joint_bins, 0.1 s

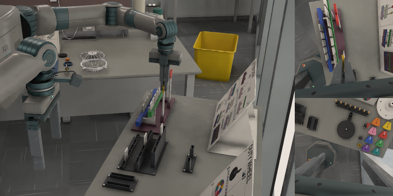R joints 104 79 -80 138 -70 103 -118, 362 -381 333, 0 0 -100, 0 -100 0, 128. L joints 82 50 -82 96 85 -92 -53, 629 327 182, 0 1 -100, 99 -16 0, 5. Torso joints 736. Base. Camera 682 -1197 921, -7 88 -46, 100 9 2

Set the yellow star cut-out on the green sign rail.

128 128 128 128 128 128 128 255 128 128 128 128 128 128 128 39 128 128 128 128
